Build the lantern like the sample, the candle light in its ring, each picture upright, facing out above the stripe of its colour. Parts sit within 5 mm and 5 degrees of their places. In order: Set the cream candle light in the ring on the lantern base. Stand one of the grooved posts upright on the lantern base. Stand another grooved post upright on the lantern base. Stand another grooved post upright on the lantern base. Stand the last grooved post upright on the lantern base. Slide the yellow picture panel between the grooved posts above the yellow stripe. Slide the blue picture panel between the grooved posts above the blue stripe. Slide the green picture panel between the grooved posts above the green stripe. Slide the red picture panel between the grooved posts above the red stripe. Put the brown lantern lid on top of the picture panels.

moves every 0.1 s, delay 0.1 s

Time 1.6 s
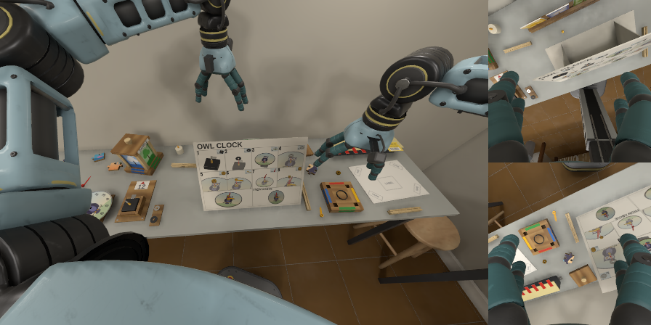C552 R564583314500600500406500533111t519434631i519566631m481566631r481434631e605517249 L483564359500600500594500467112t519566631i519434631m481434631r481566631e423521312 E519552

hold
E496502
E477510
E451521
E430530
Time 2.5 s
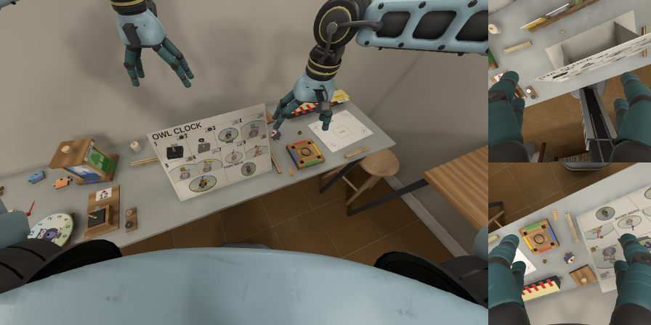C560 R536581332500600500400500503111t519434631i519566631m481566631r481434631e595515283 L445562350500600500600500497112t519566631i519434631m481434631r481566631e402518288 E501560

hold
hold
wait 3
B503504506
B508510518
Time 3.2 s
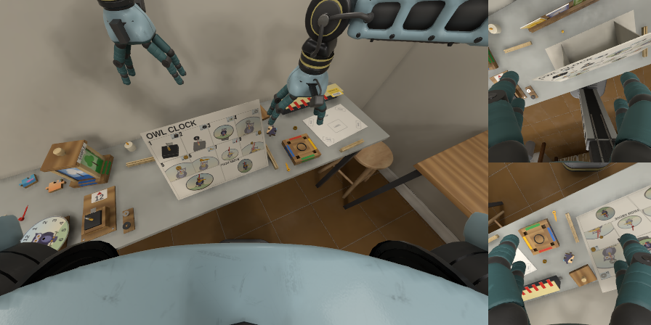C560 R534580333500600500400500501111t519434631i519566631m481566631r481434631e593515285 L443561349500600500600500499112t519566631i519434631m481434631r481566631e401518286 E500560

B514518531
B520525543
B524532554
B528537563
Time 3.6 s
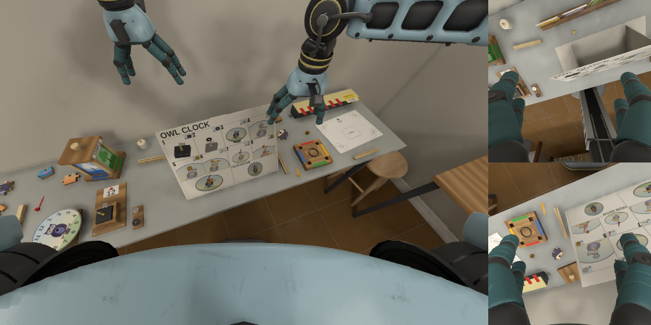C560 R533580334500600500400500501111t519434631i519566631m481566631r481434631e591515286 L442561350500600500600500499112t519566631i519434631m481434631r481566631e399518287 E500560

B530542570
B532545575
B533547579
B534547579
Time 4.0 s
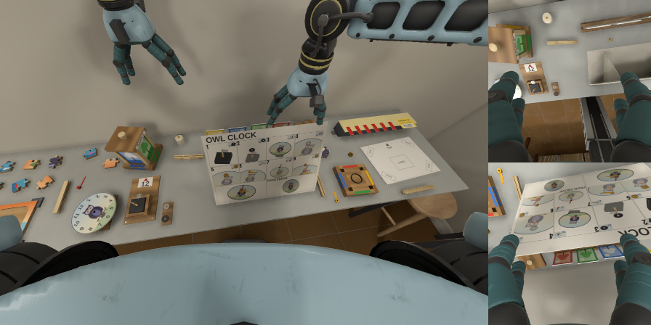C561 R534581333500600500400500501111t519434631i519566631m481566631r481434631e593515285 L442561349500600500600500499112t519566631i519434631m481434631r481566631e400518285 E500560

B533546577
B531544573
B529540568
B526535560
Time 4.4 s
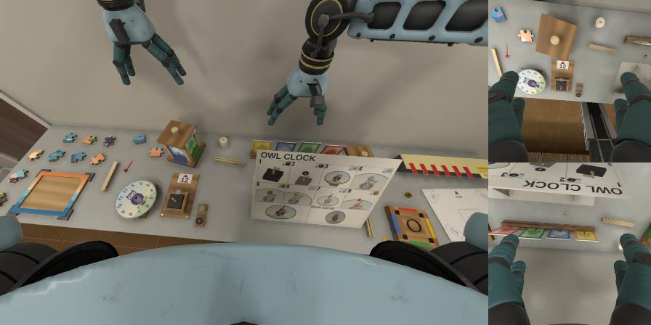C561 R534581332500600500400500501111t519434631i519566631m481566631r481434631e594515284 L443562349500600500600500499112t519566631i519434631m481434631r481566631e401518285 E500560

B522528550
B517522538
B512515525
B506507512
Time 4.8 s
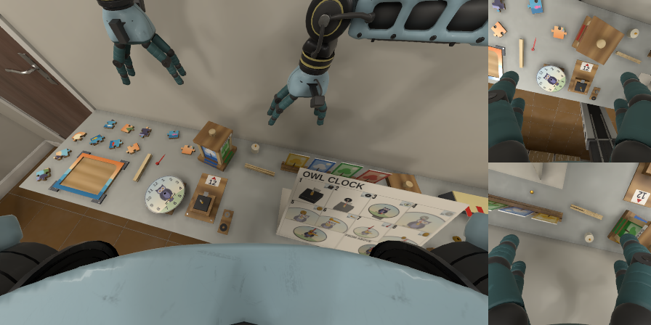C561 R535580332501600500400501501111t519434631i519566631m481566631r481434631e595515284 L443562349501600500600499499112t519566631i519434631m481434631r481566631e402518285 E500560

hold
hold
hold
hold
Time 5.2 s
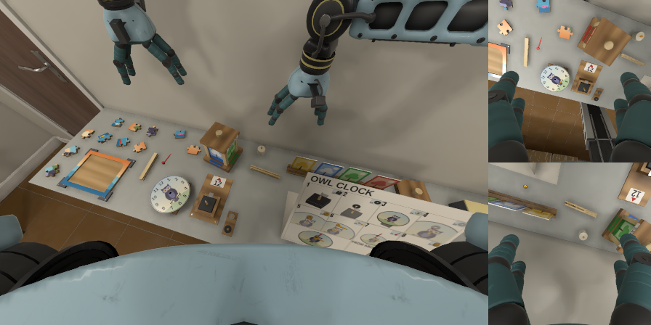C560 R535580332500600500400500501111t519434631i519566631m481566631r481434631e594515285 L443561349500600500600500499112t519566631i519434631m481434631r481566631e401518286 E500560

hold
hold
hold
hold
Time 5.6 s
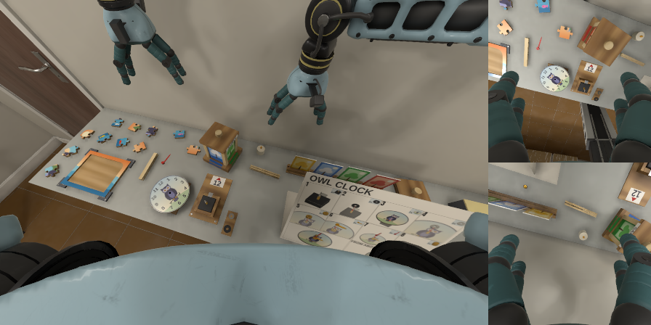C560 R534580333500600500400500501111t519434631i519566631m481566631r481434631e594515285 L443562350500600500600500499112t519566631i519434631m481434631r481566631e401518286 E500560

R501502499500497500500t500502500i500498500m500498500r500502500
R500507500500493500500t500511500i500490500m500490500r500510500
R498515503500486500500t500505501i500493502m500493502r500507502
R496522505500479500500t500502500i500497500m500497500r500503500
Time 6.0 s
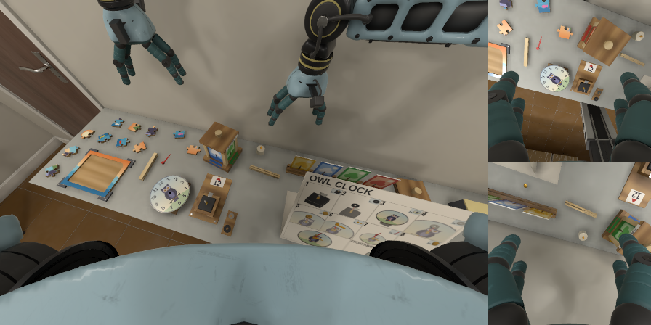C560 R534581333500600500400500498108t519438632i519563632m481563632r481437632e593515286 L443561350500600500600500499112t519566631i519434631m481434631r481566631e401518286 E500560

R495530507500471500500t500503499i500497499m500497499r500503499 L500500499
R495535508501466500500t500503499i500498499m500498499r500502499
R494538509501463500500t500504499i500497499m500497499r500503499
R494539509501462500500t500502501i500497501m500497501r500503501
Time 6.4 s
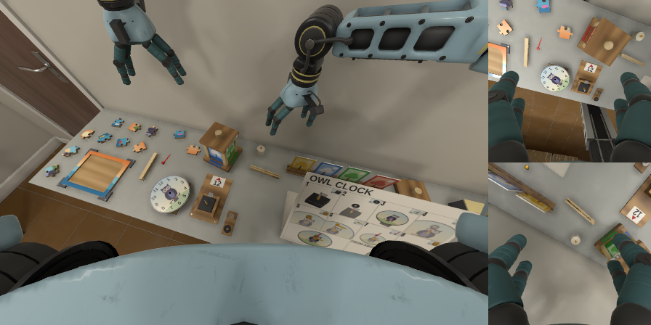C560 R533591336500600499406500467097t519444631i519557631m481557631r481443631e592520289 L443561350500600500600500499112t519566631i519434631m481434631r481566631e401518286 E500560

R494540509500461500500t500510502i500486502m500486502r500514502
R494540509500461501500t500503501i500496501m500496501r500504501
R494540509501461501500t500507500i500491501m500491501r500509501
R494540509501461501500t500496498i500505498m500505498r500495498
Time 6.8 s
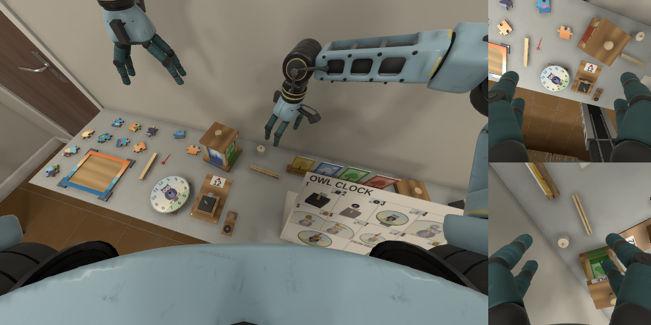C560 R531605339501600499431500428082t519450632i519549633m481549633r481451633e589528295 L443561349500600500600500499112t519566631i519434631m481434631r481566631e401518286 E500560

R495540509501461500500t500495499e487521511
R494540509501462500500t500495499
R494540509501462500500
R494540509501462500500
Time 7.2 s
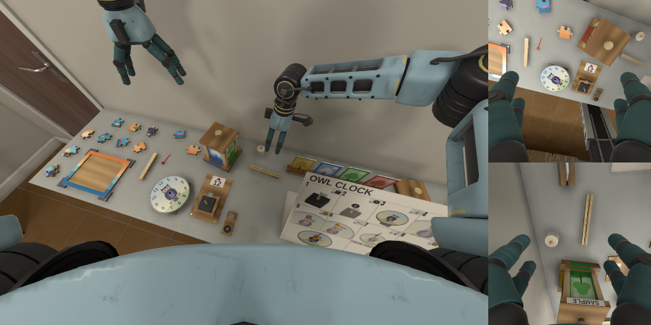C560 R528619343500600500472500404090t519446631i519553631m481553631r481447631e584536299 L443561349500600500600500499112t519566631i519434631m481434631r481566631e401518286 E500560

R494540509501461500500
R495539510501462501500
R496535509501465500500
R496530507501470500500
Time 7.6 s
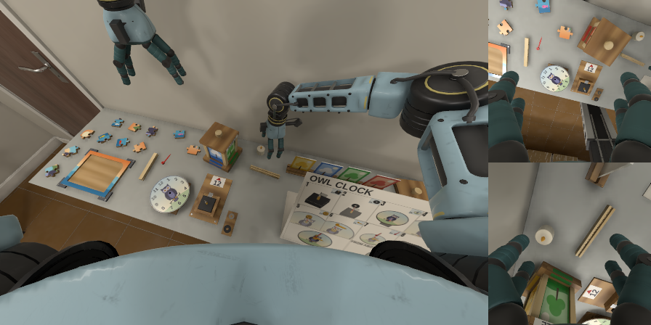C560 R526634347500600500518500402091t519446631i519554631m481554631r481446631e579546302 L443562349500600500600500499112t519566631i519434631m481434631r481566631e401518286 E500560

R497521504501478500500
R498514502501486500500
hold
R500502500
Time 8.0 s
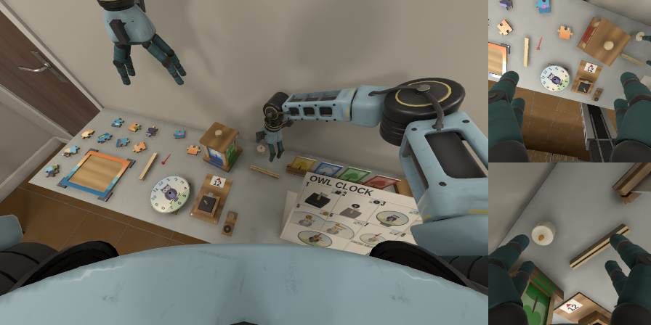C560 R525643349500600500547500412091t519446631i519554631m481554631r481446631e575552303 L443562349500600500600500499112t519566631i519434631m481434631r481566631e401518286 E500560

hold
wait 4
R501499498
hold
R501499498
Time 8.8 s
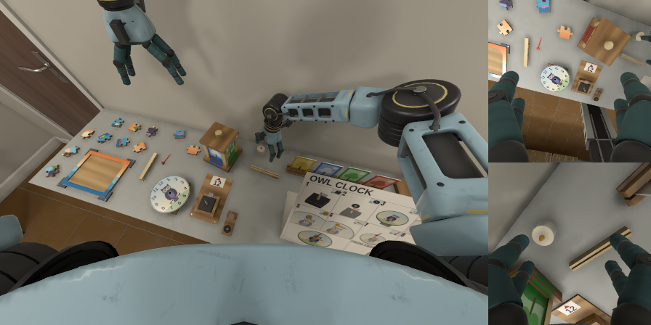C560 R525643349500600500548500412091t519446631i519554631m481554631r481446631e575552303 L443562349500600500600500499112t519566631i519434631m481434631r481566631e401518286 E500560

R501499498
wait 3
R498503503
R497508507
R496517509
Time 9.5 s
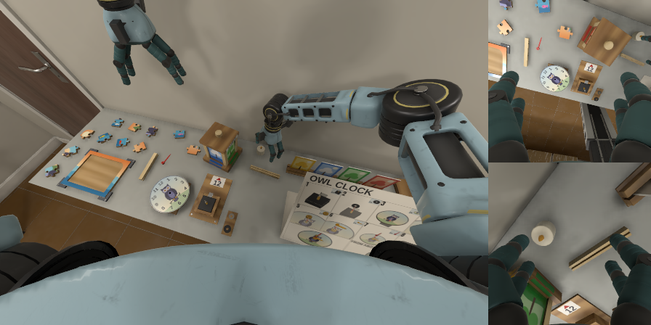C560 R525643349500600500548500412091t519446631i519554631m481554631r481446631e575552303 L443562349500600500600500499112t519566631i519434631m481434631r481566631e401518286 E500560

R497525508
R498531505
R499532502
R500527499
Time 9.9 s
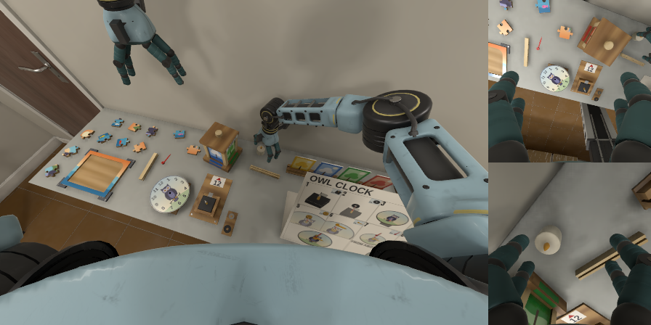C560 R524651352500600500548500412091t519446631i519554631m481554631r481446631e569559303 L443562349500600500600500499112t519566631i519434631m481434631r481566631e401518286 E500560

R501518498
R501509498
hold
R500501499
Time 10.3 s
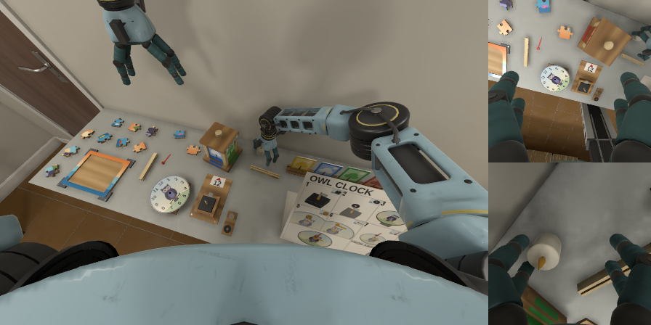C560 R523659353500600500548500412091t519446631i519554631m481554631r481446631e567564303 L443562349500600500600500499112t519566631i519434631m481434631r481566631e401518286 E500560

hold
hold
Rt500507500i500493500m500493500r500507500
Rt500513500i500487500m500487500r500513500
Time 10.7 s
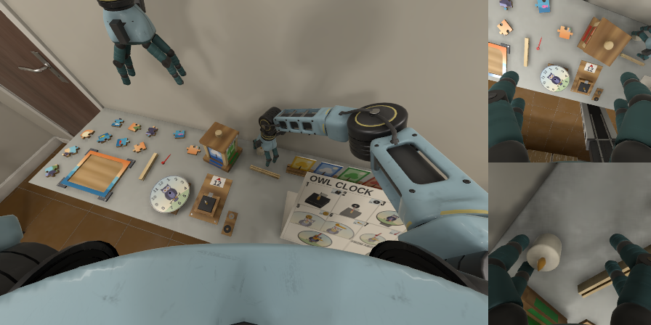C560 R523659353500600500548500412091t519446631i519554631m481554631r481446631e566564303 L443562349500600500600500499112t519566631i519434631m481434631r481566631e401518286 E500560

Rt500513500i500487500m500487500r500513500
Rt500512500i500488500m500488500r500512500
Rt500512500i500488500m500488500r500512500
Rt500512500i500488500m500488500r500512500
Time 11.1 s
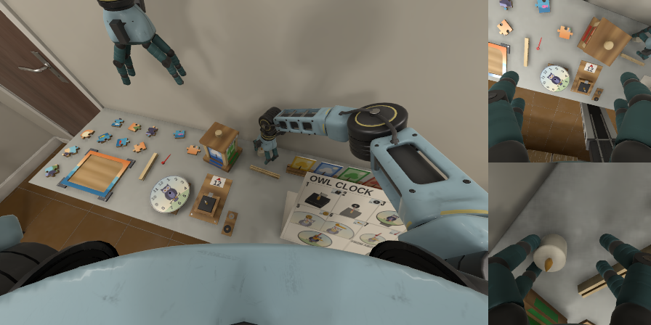C560 R523659353500600500548500412064t519461631i519541631m481541631r481459631e566564303 L443562349500600500600500499112t519566631i519434631m481434631r481566631e401518286 E500560

Rt500512500i500488500m500488500r500512500
Rt500512500i500488500m500488500r500512500
Rt500512500i500488500m500488500r500512500
Rt500512500i500488500m500488500r500512500
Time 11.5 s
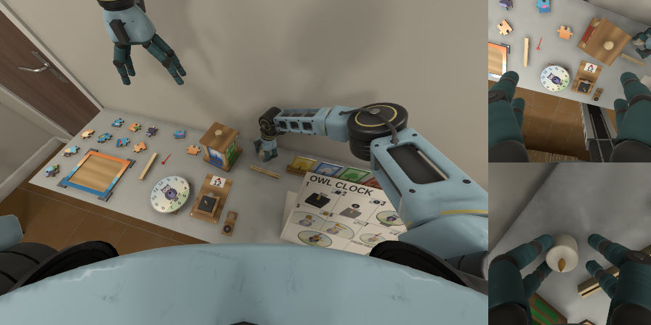C560 R523659353500600500548500412035t519476631i519527631m481527631r481473631e566564303 L443562349500600500600500499112t519566631i519434631m481434631r481566631e401518286 E500560

Rt500505500i500489500m500489500r500511500
Rt500505500i500495500m500498500r500505500
Rt500501499i500499499m500498499r500502499
Rt500507498i500492497m500489496r500511496
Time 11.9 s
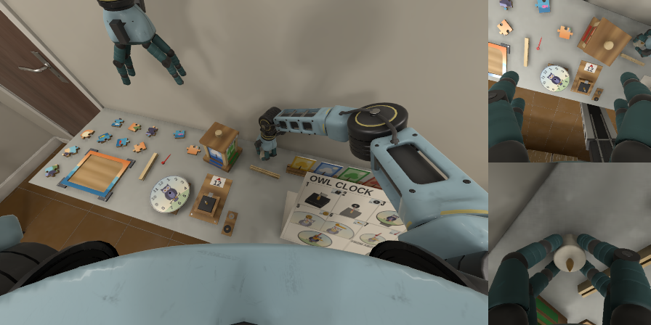C560 R523659353500600500548500412015t519485631i519516632m481519632r481482632e566564303 L443562349500600500600500499112t519566631i519434631m481434631r481566631e401518286 E500560

Rt500511495i500483493m500480492r500518492
Rm500481493r500517493
Ri500485494
Rt499507497
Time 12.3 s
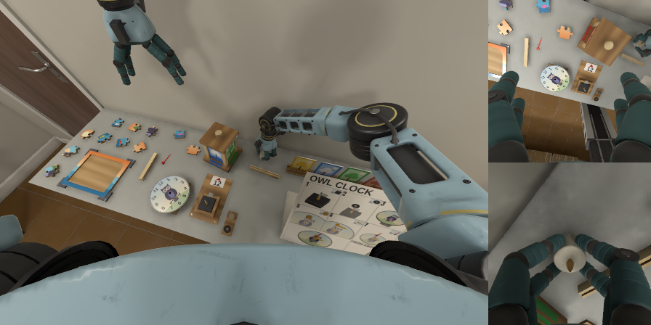C560 R523659353500600500548500412009t519488630i519514630m481517631r481484631e566564303 L443562349500600500600500499112t519566631i519434631m481434631r481566631e401518286 E500560

Rr500517493
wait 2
R501496499
R501491499
R501482499
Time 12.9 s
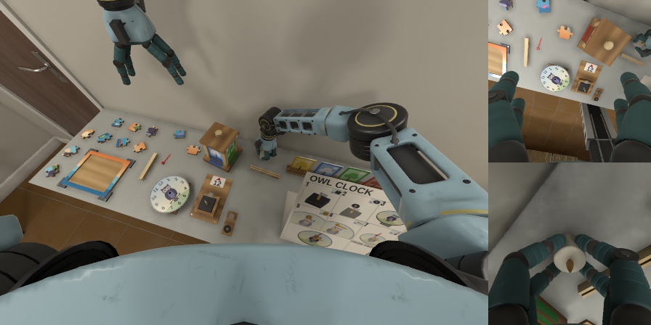C560 R523659353500600500548500412009t519489630i519514630m481517631r481484631e566564303 L443562349500600500600500499112t519566631i519434631m481434631r481566631e401518286 E500560

R500471498
R500458499500499501500
R501448499t499507498m500483493e513466502
R501440499t499508497i500486493m500480491r500520491e513463501
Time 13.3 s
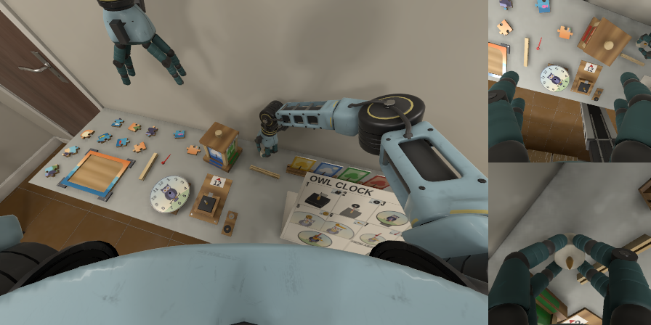C560 R523650353500600501548501413005t519490629i519511630m481517631r481483631e570558303 L443562349500600500600500499112t519566631i519434631m481434631r481566631e401518286 E500560

R501435498t499509496i500484492m500478490r500522490e513465499
R502434497t499510496i500483492r500523490e514466496
R505435495499501500500t499509496r500522490e515468494
R511438491499502500500i500484492
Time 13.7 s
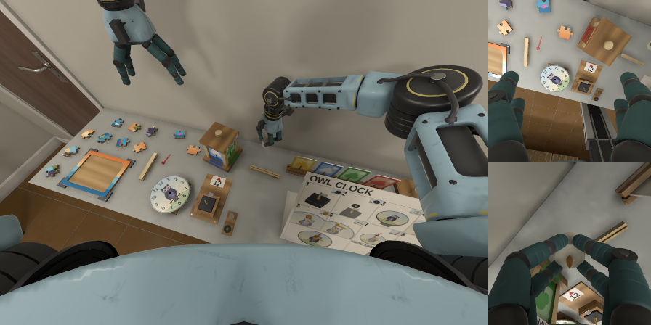C560 R524629353499600501549501413004t520491629i519511629m481517631r481483631e576545303 L443562349500600500600500499112t519566631i519434631m481434631r481566631e401518286 E500560

R518442486499503500500
R527446479499504500500
R533450474499504500500
R537452470499505500500
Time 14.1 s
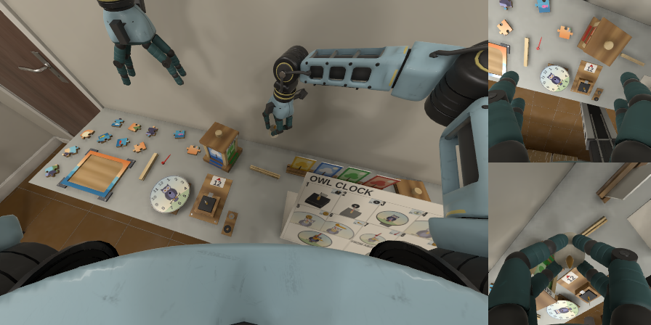C560 R529609349499600501546501411004t520491629i519511629m481516631r481483631e585534298 L443562349500600500600500499112t519566631i519434631m481434631r481566631e401518286 E500560

R538453469499506499500
R539453469499506499500
R539454469499506499500
R539457468499505500500
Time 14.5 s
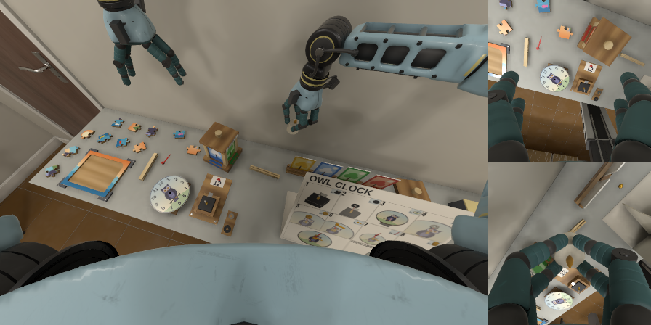C560 R541592339500600501540501408004t520491629i519511629m481516631r481483631e599527287 L443562349500600500600500499112t519566631i519434631m481434631r481566631e401518286 E500560

R541463467499506500500e531495462
R544473465499506500500
R547483462498506500500
R549494460498505499500
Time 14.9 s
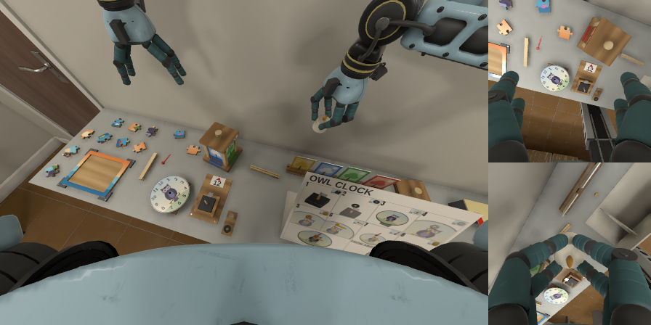C560 R556579327499600502534502406003t520491629i519511629m481516631r481483631e611526273 L443561350500600500600500499112t519566631i519434631m481434631r481566631e401518286 E500560

R551501459499505499500
R552506458499506499500
R553506457499506500500
R553507457498506500500
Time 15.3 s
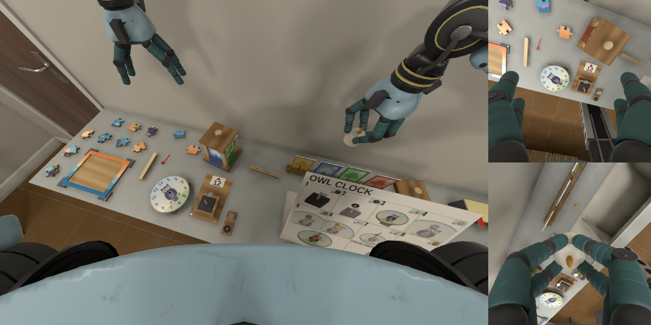C560 R573578314499600501528502404003t520491629i519511629m481516631r481483631e622536255 L442561350500600500600500499112t519566631i519434631m481434631r481566631e401518286 E500560

R553506457499506499500
R552507457499506499500
R552507457499506499500
R552507458498506499500e491530448
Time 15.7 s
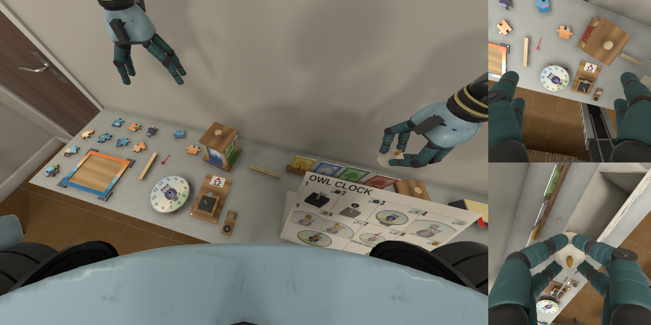C560 R591580299499600502521502402003t520491629i519511629m481516631r481483631e626552235 L442561350500600500600500499112t519566631i519434631m481434631r481566631e401518286 E500560

R553507457498505499500e487517447
R553506457499505499500e484507445
R553506456499506499500e482498446
R553506456499506499500e480489448
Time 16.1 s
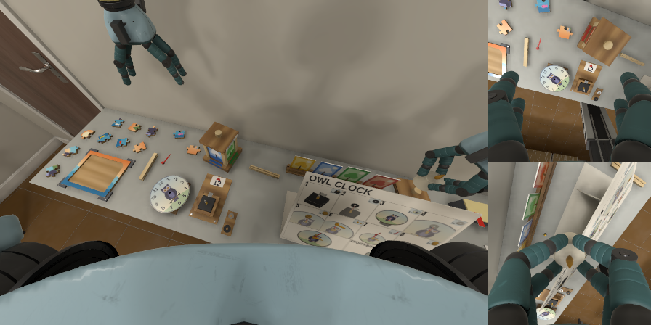C560 R609583285498600501514501401003t520491629i519511629m481516631r481483631e621561216 L442562350500600500600500499112t519566631i519434631m481434631r481566631e401518286 E500560

R553506456499506499500e479480452
R553506457499506498500e479473458
R553506457499506498500e479468463
R553508458499506498500e481467470
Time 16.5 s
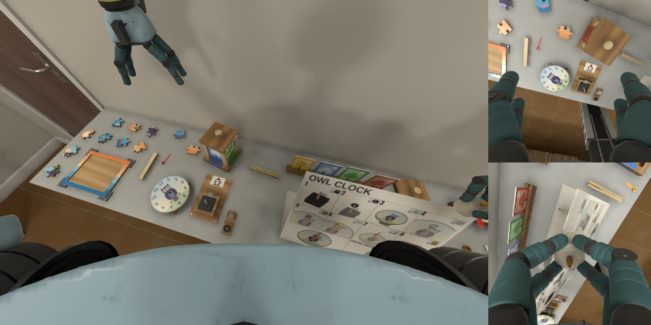C560 R628585270498600501507501400003t520491629i519511629m481516631r481483631e614557199 L442562350500600500600500499112t519566631i519434631m481434631r481566631e401518287 E500560

R552510458500506499500e483475478
R549518460500506499500e488488485
R545526463500506499500e493498491
R541537466499506499500e495505494 Le500500500
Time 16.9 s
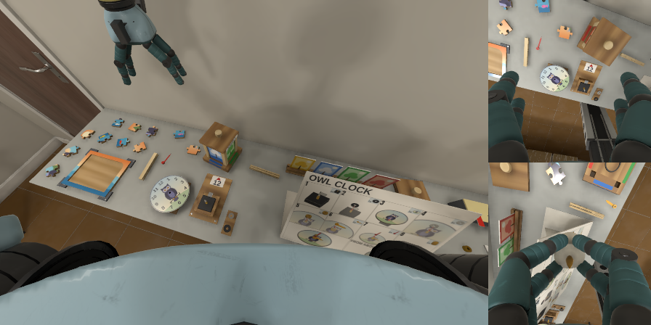C560 R645589256498600501500501400003t520491629i519511629m481516631r481483631e608548191 L442562350500600500600500499112t519566631i519434631m481434631r481566631e401518287 E500560

R537545469499506499500e497507497
R535549470500505498500e499509499
R535550470500505498500e502511502 Le500500500
R535550470500506498500e505512506
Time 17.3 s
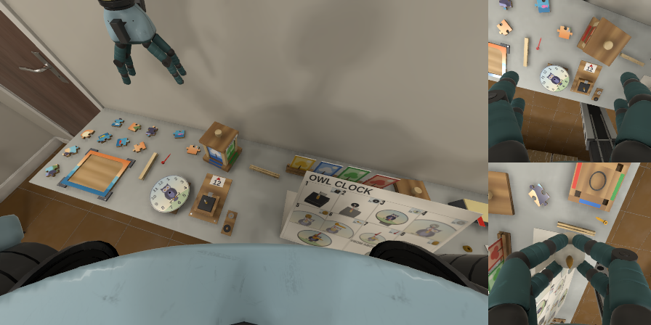C560 R659603246498600500493500400003t520491629i519511629m481516631r481483631e607549190 L442561350500600500600500499112t519566631i519434631m481434631r481566631e401518287 E500560

R534551470499506499500e506514509
R533552471499506499500e509516513
R531552473499505499500e510518516
R526553477500504499500
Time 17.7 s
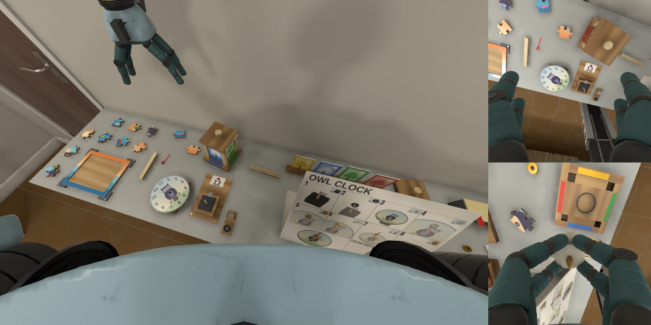C560 R671622236498600500486500401003t520491629i519511629m481516631r481483631e609555193 L442561350500600500600500499112t519566631i519434631m481434631r481566631e401518287 E500560

R520553482500503498500
R513549488500502498500
R507543492
R502531496
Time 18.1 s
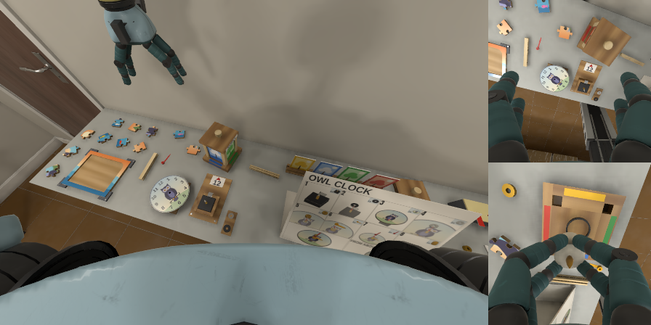C560 R678641230498600501482500402003t520491629i519511629m481516631r481483631e613562200 L442562350500600500600500499112t519566631i519434631m481434631r481566631e401518287 E500560

R500520498e502511507
Re500507503
Rt499506497i500488494m500482492r500518492
R499500498t499504498i500491496m500485494r500515494
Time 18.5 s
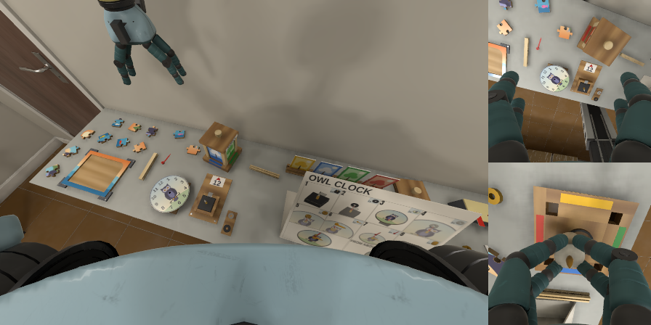C560 R679650229499600500482500402003t520491629i519511629m481516631r481483631e614566203 L442562350500600500600500499112t519566631i519434631m481434631r481566631e401518287 E500560

hold
Rt499505498i500490496m500484494r500516494
Ri500489495r500517493
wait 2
R498500499
hold
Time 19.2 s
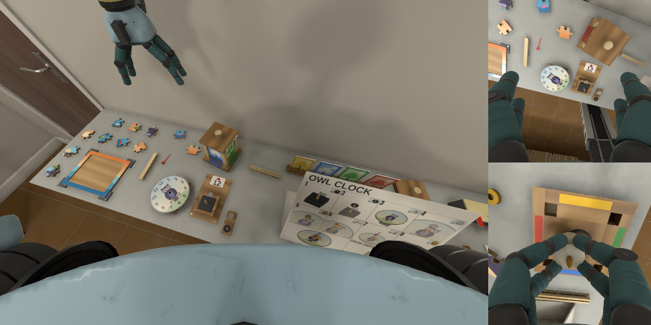C560 R679650229499600500482500402004t520490629i519511629m481517631r481483631e614566202 L442562350500600500600500499112t519566631i519434631m481434631r481566631e401518287 E500560

hold
Rt499507497i500487494m500482492r500519492
Rt499506498i500489495m500484493r500517493
Rt499507497i500487494m500482492r500519492
Rt499509496i500484492m500479490r500522490
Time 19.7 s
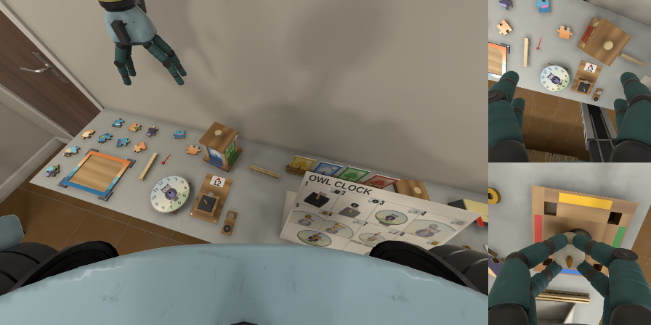C560 R679650229499600500482500402004t520490629i519511629m481516631r481483631e614566202 L442562350500600500600500499112t519566631i519434631m481434631r481566631e401518287 E500560

R499499497t499510496i500483492m500478490r500523490
R498499495t499508497i500486494m500481492r500520492
R497499493t499505498i500490495m500484493r500517493
R497499492m500484494
R497499493
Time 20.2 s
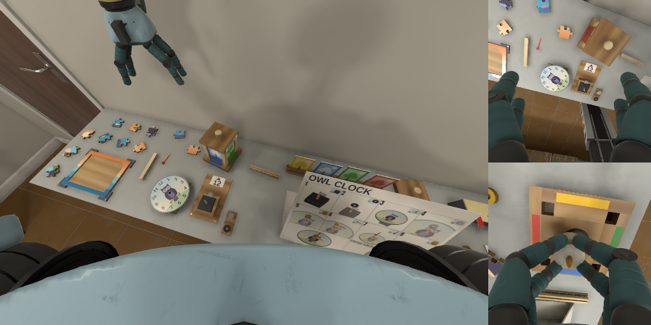C560 R679650228499600500482500402004t520491629i519511629m481516631r481483631e613566201 L442562350500600500600500499112t519566631i519434631m481434631r481566631e401518287 E500560

R498499495
hold
hold
R499499499
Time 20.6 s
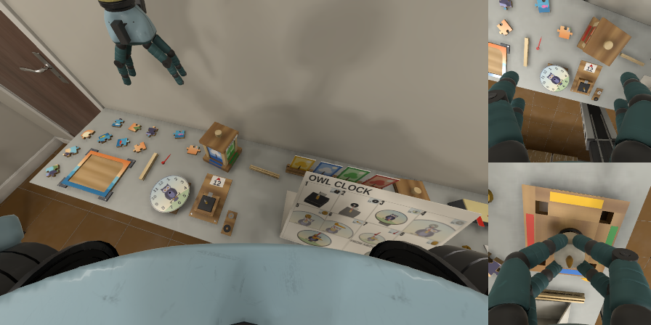C560 R678650226499600500482500402004t520491629i519511629m481517631r481483631e612566201 L442562350500600500600500499112t519566631i519434631m481434631r481566631e401519287 E500560

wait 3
R499500499
R498502499
R498503499
R498503499
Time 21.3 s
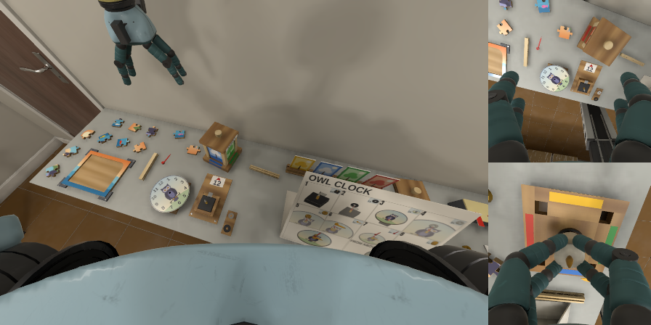C560 R678650226499600500482500402004t520491629i519511629m481517631r481483631e612566201 L442562350500600500600500499112t519566631i519434631m481434631r481566631e401518287 E500560

R499503498
hold
Rt499506498i500488495m500483493r500518493
Rt499508497i500486494m500481492r500520492
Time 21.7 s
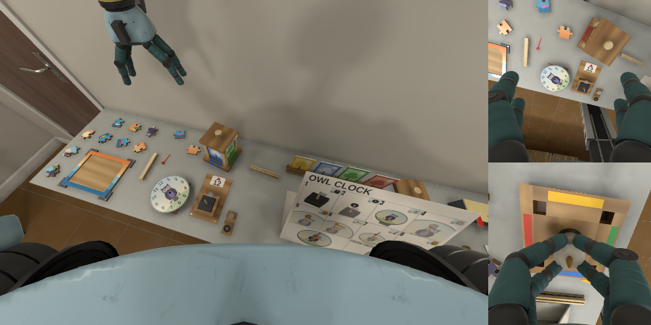C560 R678651226499600500482500402004t520491629i519511629m481517631r481483631e613566201 L442562350500600500600500499112t519566631i519434631m481434631r481566631e401519287 E500560

Rt499509496i500484492m500478490r500522490
Rt499510496i500483492r500523490
Rt499509496i500484492r500522490 Lt500494500i500506500m500506500r500494500
R499500499t499499499i500495497m500489495r500511495 L497503498t500488500i500512500m500512500r500488500
